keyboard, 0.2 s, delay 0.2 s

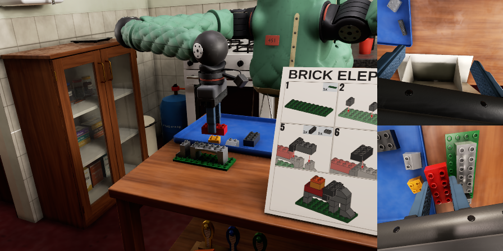R 49 314 850, 0 100 1, -38 1 -93, 30. L 485 81 760, 0 100 0, 80 0 -60, 110. Camera 400, -2 34 94, 100 7 0

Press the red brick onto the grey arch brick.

R> a1 f3 s9 e2 x11 L> w1
